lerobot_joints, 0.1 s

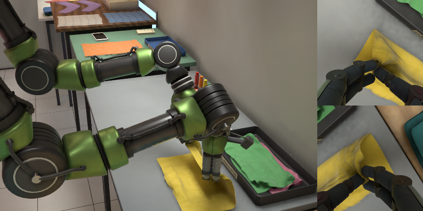R joints -4 14 89 33 -79 124, 587 -127 83, 0 0 -100, -50 -87 -1, 0, tips 0 -17 144, 12 -4 145, -12 -5 144. L joints -12 16 86 30 -74 131, 588 60 82, 0 0 -100, 50 -87 0, 0, tips 0 15 144, 12 2 145, -12 1 145. Torso joints 683. Base. Camera 271 -760 634, 25 85 -46, 96 -28 0
{"right_j1.pos": -4.0, "right_j2.pos": 13.9, "right_j3.pos": 88.6, "right_j4.pos": 33.1, "right_j5.pos": -79.0, "right_j6.pos": 124.3, "right_grip.pos": 0, "right_thumb_x.pos": 0.0, "right_thumb_y.pos": -16.9, "right_thumb_z.pos": 143.5, "right_index_x.pos": 11.5, "right_index_y.pos": -4.1, "right_index_z.pos": 144.8, "right_middle_x.pos": -11.5, "right_middle_y.pos": -4.6, "right_middle_z.pos": 143.8, "left_j1.pos": -11.9, "left_j2.pos": 15.6, "left_j3.pos": 86.1, "left_j4.pos": 29.7, "left_j5.pos": -74.4, "left_j6.pos": 130.8, "left_grip.pos": 0, "left_thumb_x.pos": 0.0, "left_thumb_y.pos": 14.7, "left_thumb_z.pos": 143.9, "left_index_x.pos": 11.5, "left_index_y.pos": 1.6, "left_index_z.pos": 145.3, "left_middle_x.pos": -11.5, "left_middle_y.pos": 1.2, "left_middle_z.pos": 144.5, "t1.pos": 682.6, "forward.pos": 0.0, "left.pos": 0.0, "turn_left.pos": 0.0}

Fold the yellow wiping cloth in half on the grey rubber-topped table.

{"right_j1.pos": -4.0, "right_j2.pos": 10.7, "right_j3.pos": 90.7, "right_j4.pos": 33.1, "right_j5.pos": -78.1, "right_j6.pos": 123.8, "right_grip.pos": 0, "right_thumb_x.pos": 0.0, "right_thumb_y.pos": -10.3, "right_thumb_z.pos": 140.8, "right_index_x.pos": 11.5, "right_index_y.pos": -8.8, "right_index_z.pos": 141.5, "right_middle_x.pos": -11.5, "right_middle_y.pos": -8.2, "right_middle_z.pos": 141.8, "left_j1.pos": -12.5, "left_j2.pos": 12.6, "left_j3.pos": 88.0, "left_j4.pos": 29.6, "left_j5.pos": -73.3, "left_j6.pos": 130.8, "left_grip.pos": 0, "left_thumb_x.pos": 0.0, "left_thumb_y.pos": 5.2, "left_thumb_z.pos": 140.2, "left_index_x.pos": 11.5, "left_index_y.pos": 8.6, "left_index_z.pos": 142.1, "left_middle_x.pos": -11.5, "left_middle_y.pos": 6.9, "left_middle_z.pos": 141.7, "t1.pos": 682.6, "forward.pos": -0.2, "left.pos": 0.0, "turn_left.pos": 0.0}
